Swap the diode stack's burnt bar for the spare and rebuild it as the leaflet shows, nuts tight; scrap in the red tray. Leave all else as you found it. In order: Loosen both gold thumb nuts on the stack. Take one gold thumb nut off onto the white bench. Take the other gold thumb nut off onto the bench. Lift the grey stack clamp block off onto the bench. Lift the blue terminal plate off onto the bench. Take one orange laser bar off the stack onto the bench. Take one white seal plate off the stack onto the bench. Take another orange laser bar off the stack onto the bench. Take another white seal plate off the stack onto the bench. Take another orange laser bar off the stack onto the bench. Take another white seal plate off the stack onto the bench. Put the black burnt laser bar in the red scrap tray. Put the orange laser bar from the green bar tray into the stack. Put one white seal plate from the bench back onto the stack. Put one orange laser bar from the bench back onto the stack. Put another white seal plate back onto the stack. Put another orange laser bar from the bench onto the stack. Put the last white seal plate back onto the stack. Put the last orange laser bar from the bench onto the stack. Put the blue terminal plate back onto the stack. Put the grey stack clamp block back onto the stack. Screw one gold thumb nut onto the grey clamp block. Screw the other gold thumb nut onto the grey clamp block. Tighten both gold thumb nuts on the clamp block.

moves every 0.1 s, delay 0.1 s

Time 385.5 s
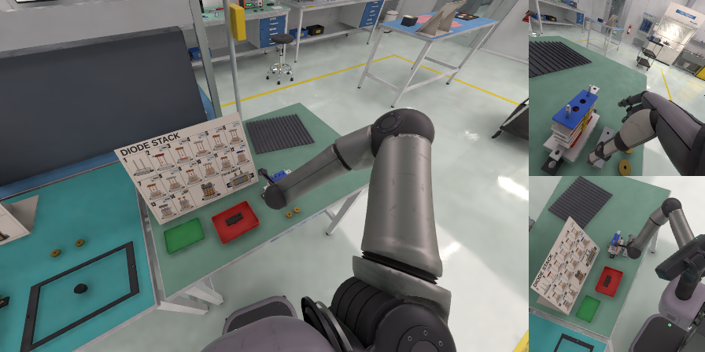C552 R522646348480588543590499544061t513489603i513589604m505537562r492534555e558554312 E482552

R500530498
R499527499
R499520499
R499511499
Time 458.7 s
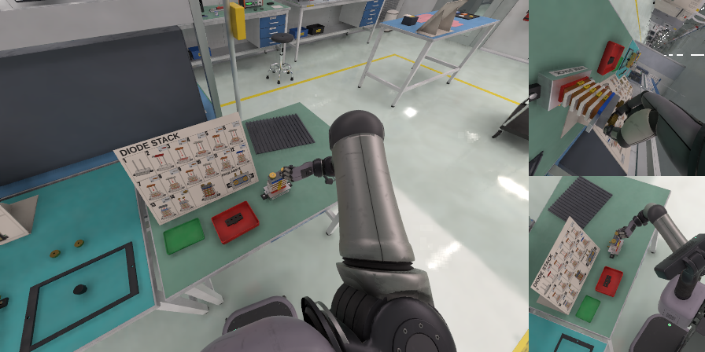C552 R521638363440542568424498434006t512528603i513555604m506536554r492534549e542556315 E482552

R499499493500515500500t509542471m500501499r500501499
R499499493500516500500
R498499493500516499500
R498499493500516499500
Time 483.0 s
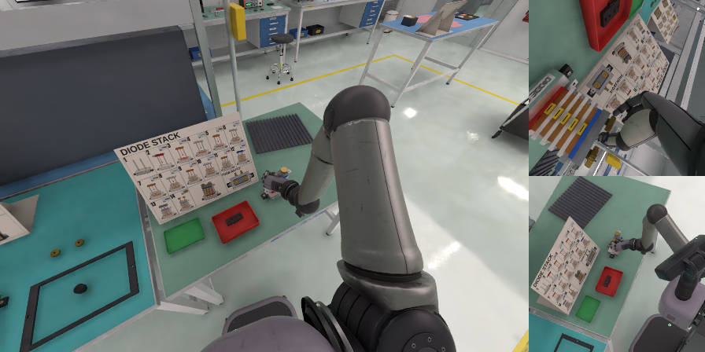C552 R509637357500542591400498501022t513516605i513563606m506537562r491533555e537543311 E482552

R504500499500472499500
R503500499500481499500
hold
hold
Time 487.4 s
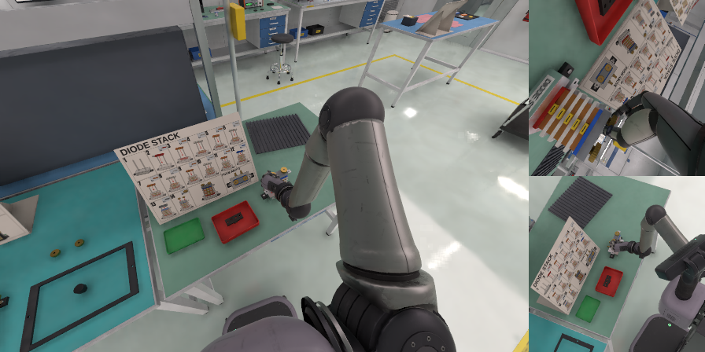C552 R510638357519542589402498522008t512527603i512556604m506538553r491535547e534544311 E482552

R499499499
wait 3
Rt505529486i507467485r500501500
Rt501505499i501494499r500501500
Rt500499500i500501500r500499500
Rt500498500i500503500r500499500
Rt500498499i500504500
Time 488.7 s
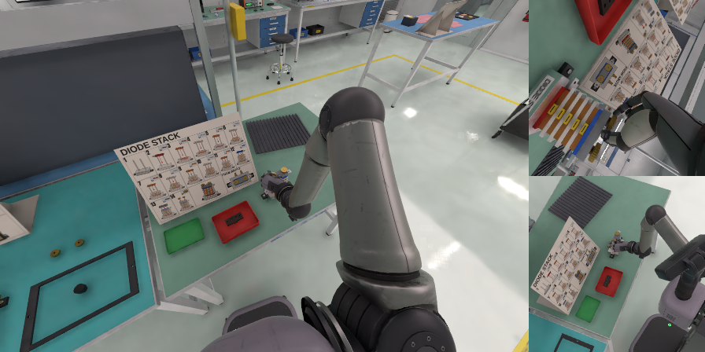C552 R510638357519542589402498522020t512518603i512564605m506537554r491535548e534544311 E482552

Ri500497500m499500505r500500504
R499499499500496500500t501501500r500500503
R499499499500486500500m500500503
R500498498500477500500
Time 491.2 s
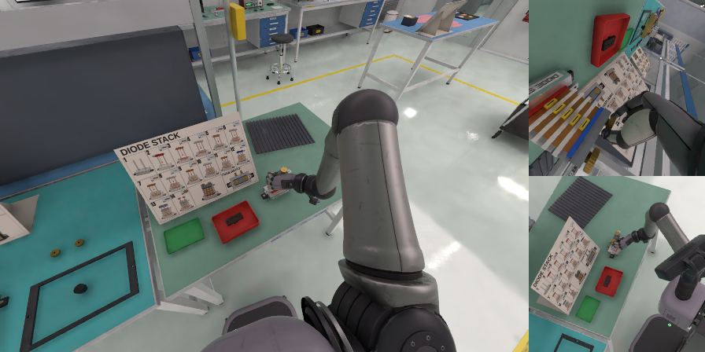C552 R509637357468543585406498465010t512522604i513553605m505537560r491534554e540545312 E482552

Rt508547469i510458468m500500497r500500498
Ri510458468r500500498
Rt508545470m500500497r500500498
hold
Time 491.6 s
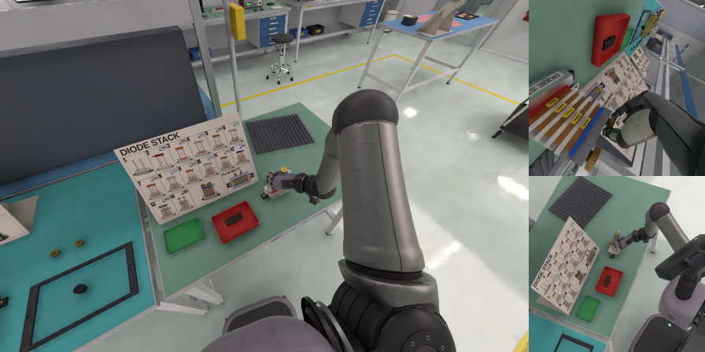C552 R510638357468543585406498465008t512525604i513555604m505537557r491534551e540545312 E482552

Ri510456467m500500498r500501498
Rm500500498r500501498
R498499498500502500500
R497499497500507500500
R496499497500512500500m500501498r500501499
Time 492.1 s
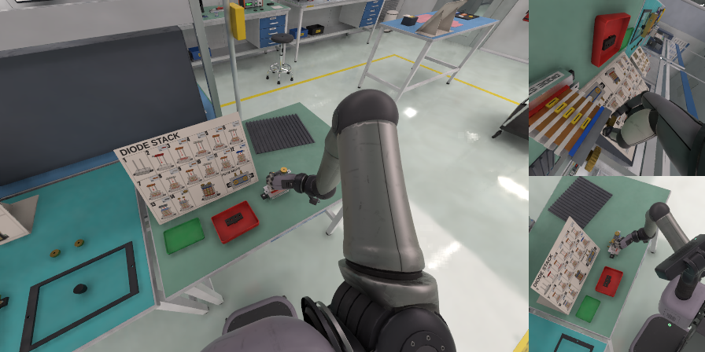C552 R510638357469543585406498467008t512525604i513555604m505537554r491535548e540545312 E482552

R496499497501515500500
R496498497501516500500
R495498498500516500500
R495499498500516499500
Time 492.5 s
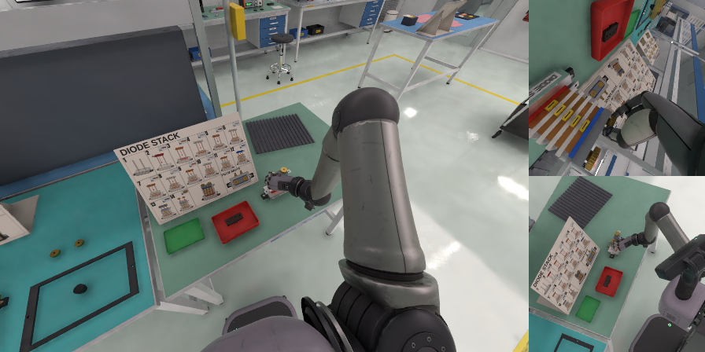C552 R509638357484542589401497483009t512525604i513555604m505538552r491535548e539544311 E482552

R495499498500516499500
R495499498500516500500
R495499498500516500500t509545470i510457469r500501499e496500500
R495499498500516500500
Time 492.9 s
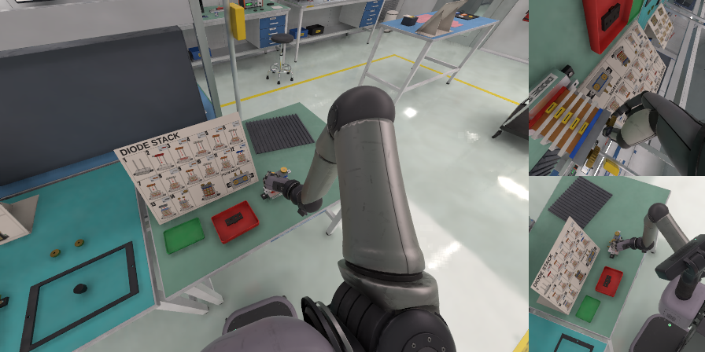C552 R509638357501542591400498503009t512525604i513554604m505538552r491536548e537543311 E482552

R495498498500516499500
R496499498500514499500
hold
R497499500501504500500
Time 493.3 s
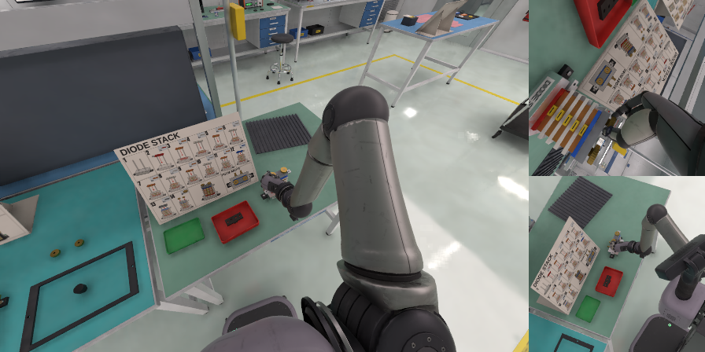C552 R509638356517543589402498520008t513526604i513554604m505538552r491536547e535544311 E482552

hold
hold
R499500500500500500500
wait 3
R499500500
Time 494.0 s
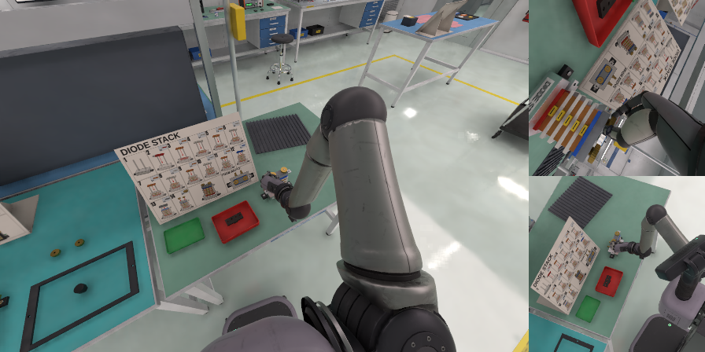C552 R509638356519543589402498522007t512527603i513555604m505538552r491536547e535544311 E482552

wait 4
Rt505527487i506471487
Rt500503499i500497499
Rt500499500i500501500
Rt500498500i500503500
Rt500498499i500503500
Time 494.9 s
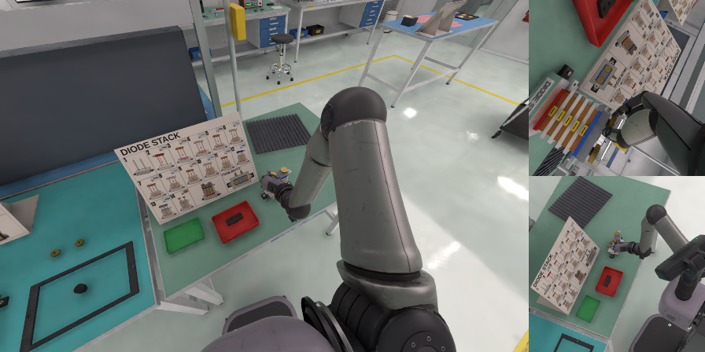C552 R509638356519542589402498522010t512524604i512557604m505538552r491536547e535544311 E482552

Rt500492500i500507501m500499502r500499502
R499499499t501490501i500508501m500499506r500498505
Rt501492501i500505501m500499507r500498505
Rt500497500i500499500m500499506r500498505
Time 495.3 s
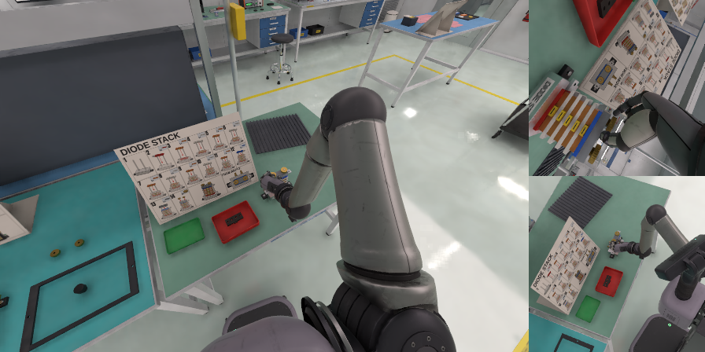C552 R509638356519543588402498522022t512516604i512565605m505537556r491535550e535544311 E482552

Rm500500504r500499504
R500499500500495500500t500501500m500500503
R500498502501486500500r500500502
R502498502501476500500
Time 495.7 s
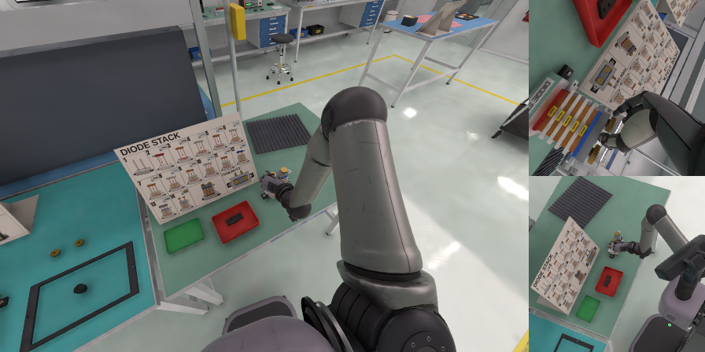C552 R509638356516542589402498519022t512515604i512563605m505536561r491533554e535544311 E482552

R503498501500471500500
R505499500500469500500
R505500500500469500500
R504501499499473499500
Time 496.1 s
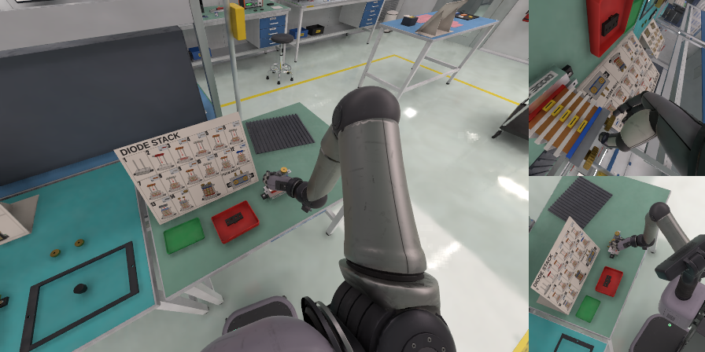C552 R509637357489542590401497489022t513515604i512563605m505536562r491533555e539544311 E482552

R502500499499483499500
hold
hold
hold
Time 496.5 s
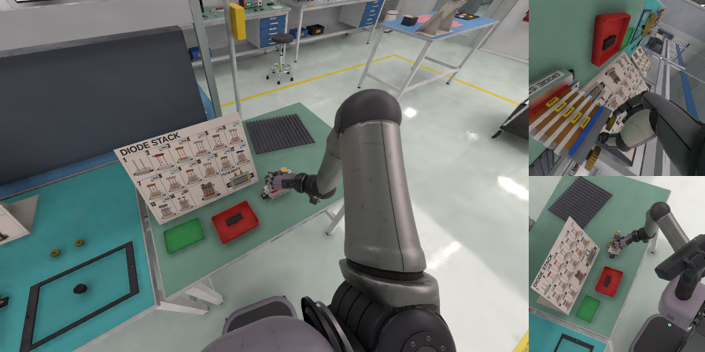C552 R510637357468542585406498466022t513515604i512563605m505536562r491533555e541545311 E482552

hold
Rt500503500i500497500
Rt500504500i500495500
Rt500504500
Rt500504500i500495500
Rt500504500i500495500
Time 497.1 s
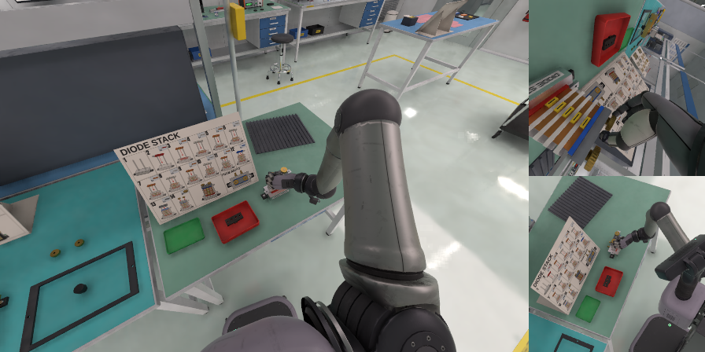C552 R510637357468542585406498466017t513519604i512559605m505536562r491533555e541545312 E482552

Ri500495500
Rt500504500i500499500
Rt500506499i501493498
Rt503526491i505474489m500500498r500501498
Rt506541477i509459474m500500497r500500497
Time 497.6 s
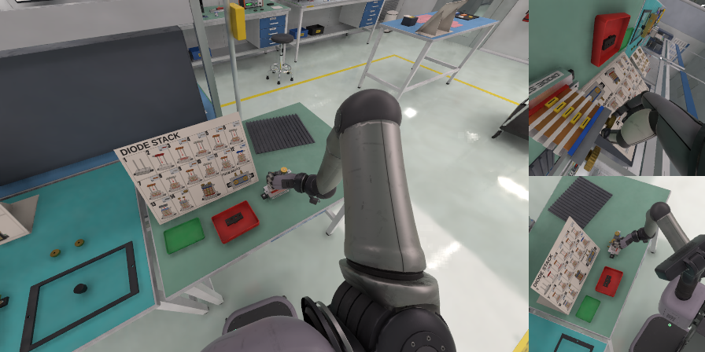C552 R510637357468542585406498466011t513523604i512556605m505536562r491534555e541545312 E482552

Rt507545469i511456466
Ri511457467m500500497r500500498
Rt508544470i511456467r500500498
R499499495i511455467m500500497r500500498
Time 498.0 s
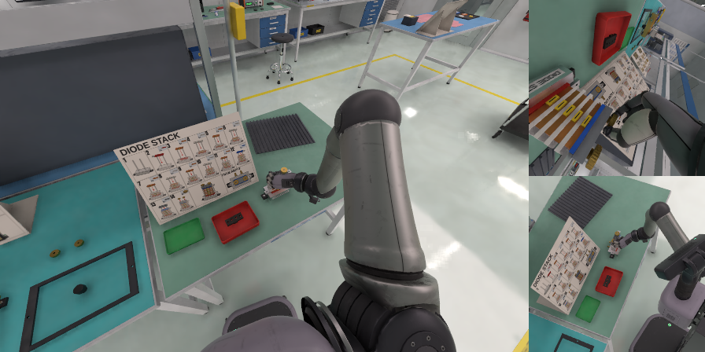C552 R510637357468542585406498466006t512527603i513555604m506536558r491534552e541545311 E482552

Rt508541471i512454466r500500498
hold
Rm500500498r500501498
R498499495500503500500
R497499495500507500500
R497499495500510500500m500501498r500501498
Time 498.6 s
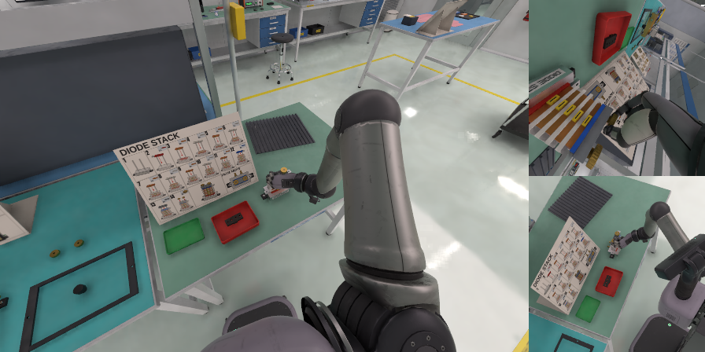C552 R510637357469542585406498466006t512527603i513556604m506537555r491535549e541545311 E482552

R497499495500512500500
R497499495500512500500
R497499495500512500500
R496498495500512499500t509543470i511455467r500501500
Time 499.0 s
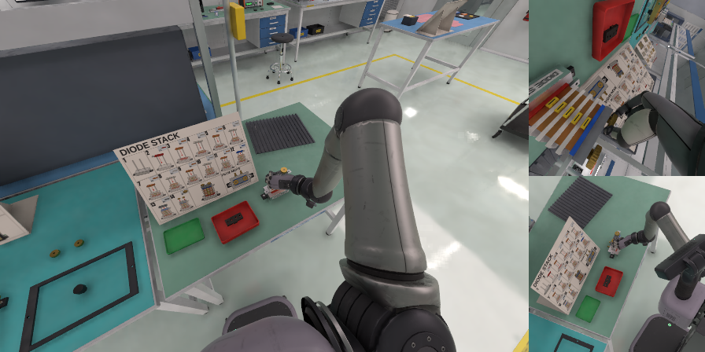C552 R510638357479542588402497479007t511527603i513555604m506537553r491536547e541544311 E482552

R496498495500512499500e500497499
R496499497500510500500
R497499497500507500500
R497499497500505500500
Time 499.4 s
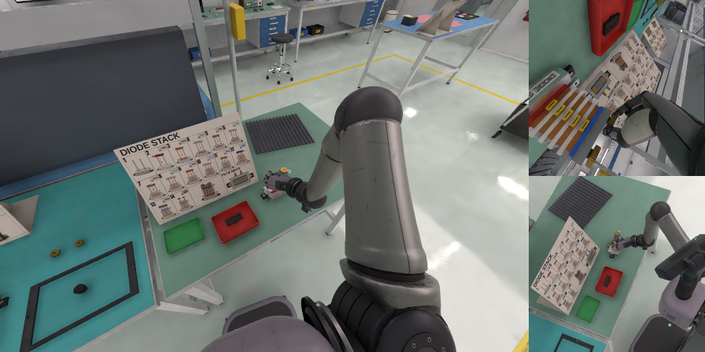C552 R509638357492542590400498492008t512526604i513555604m506537553r491536547e540544311 E482552

R497499497500504500500
R497499497500504500500
R497499497500504499500t510544469i511456468
hold
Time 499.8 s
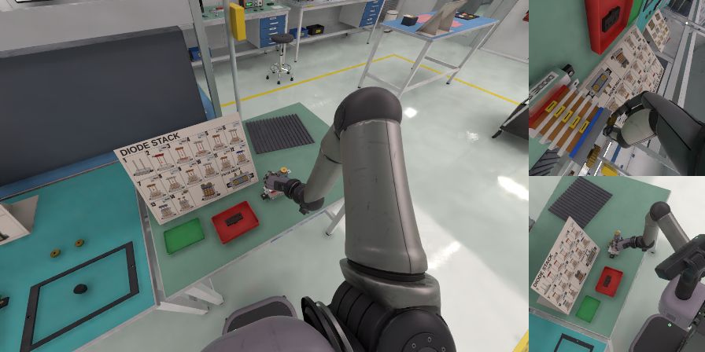C552 R509638357496542591400497497008t511526604i513555604m506537553r491536547e540544311 E482552

hold
R498499497500502500500i511456470
hold
hold
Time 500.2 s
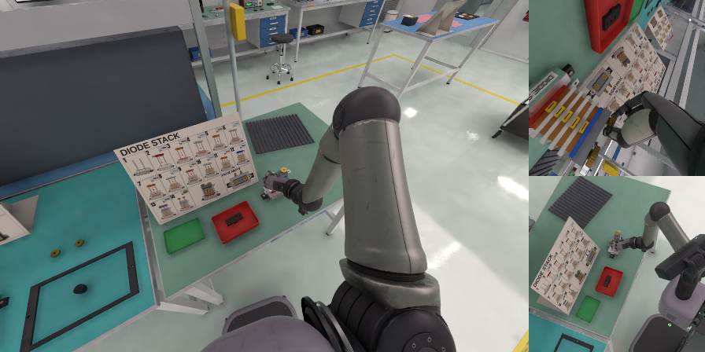C552 R509638357498542591400498499008t511525604i513554603m506537553r491536547e540544311 E482552

R498499497500504500500
R497499497500506500500
R497499497500508500500
R497499497500509500500
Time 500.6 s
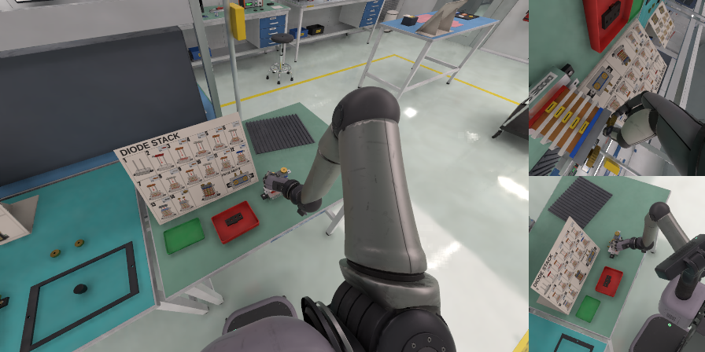C552 R509638357501542591400498502008t511525604i513554604m506537553r491536547e539544311 E482552

hold
hold
hold
hold
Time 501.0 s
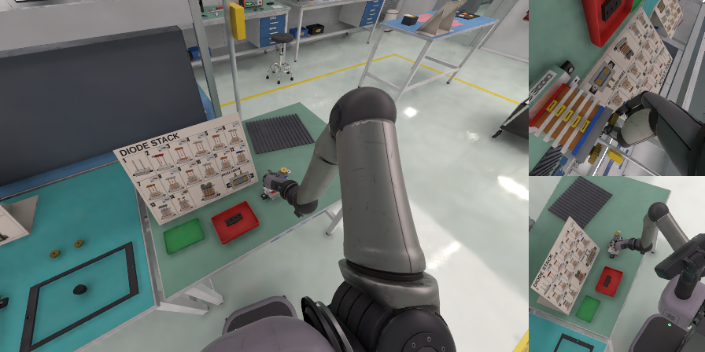C552 R509638357508542590400497510006t512528603i513554604m506537553r491536547e538544310 E482552

Rt510541470i512456468
R499498498500500500500
hold
hold
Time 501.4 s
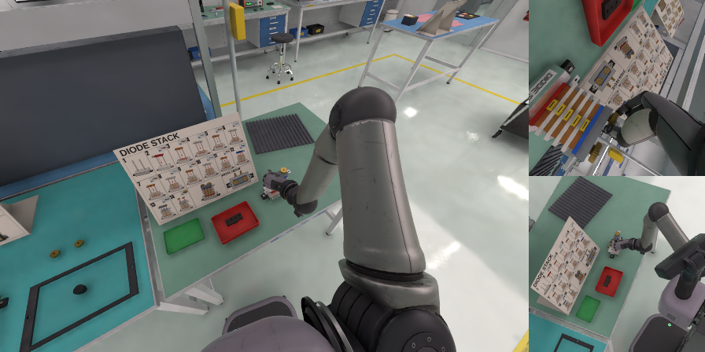C552 R510638358508542590401497510005t513529603i513555604m506537553r491536547e538544311 E482552

hold
hold
R499499498
R499499498500500500500t508539472
Rt506536473i510459469
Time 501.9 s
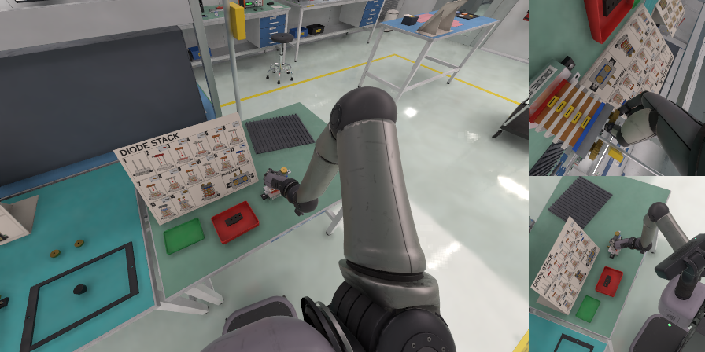C552 R510637360509541591401497511000t514534601i513551603m506537553r491536547e538544310 E482552

Rt505532477i508466475
Rt507530477i508468476
Rt509521483i508469475
Rt509520482i509470474
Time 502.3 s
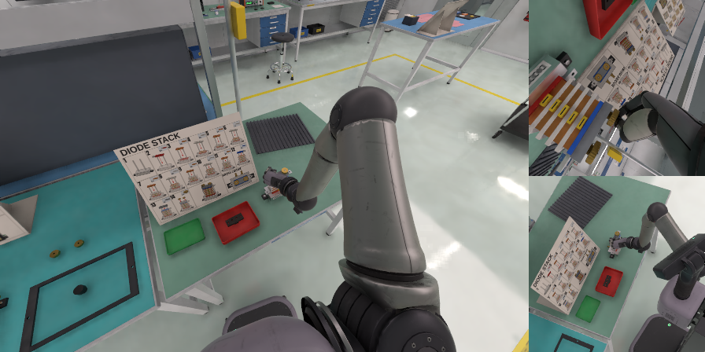C552 R510637360509541591401497511000t509548595i515540600m506538553r491536547e540544310 E482552

Ri509471475
Rt508516486i508473478
Rt504498500i504490495m500500502r500498503
Rt503471509i500518505m500499504r500497505
